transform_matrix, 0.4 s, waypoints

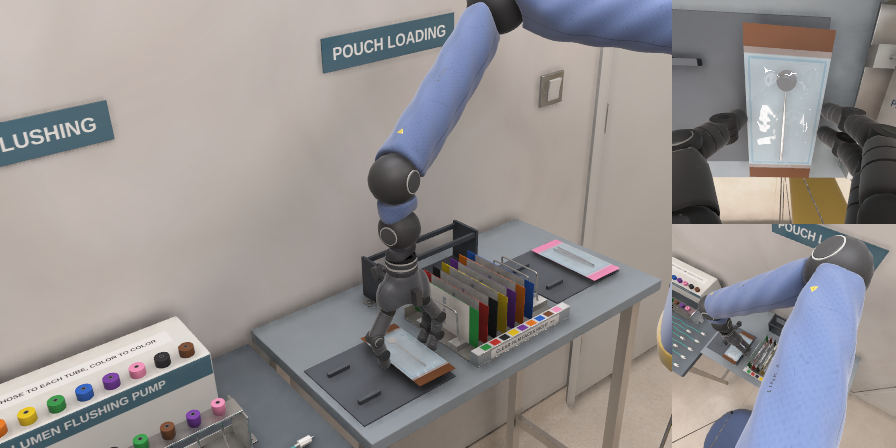R 635 10 41, -2 -2 -100, -32 -95 3, 84, tips 0 -54 177, 15 52 178, -15 52 178. Base. Camera 21 936 859, 57 -69 -44, -79 -61 -6
matrix: 0.946 -0.323 -0.018 0.635 -0.324 -0.946 -0.024 0.010 -0.009 0.028 -1.000 0.041; gripper: 0.084; thumb: 0.000 -0.054 0.177; index: 0.015 0.052 0.178; middle: -0.015 0.052 0.178
base: 0.000 0.000 0.000

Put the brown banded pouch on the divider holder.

matrix: 0.946 -0.323 -0.015 0.638 -0.324 -0.946 -0.020 0.003 -0.008 0.024 -1.000 0.122; gripper: 0.070; thumb: 0.000 -0.051 0.177; index: 0.015 0.051 0.178; middle: -0.015 0.049 0.178
base: 0.000 0.000 -0.001
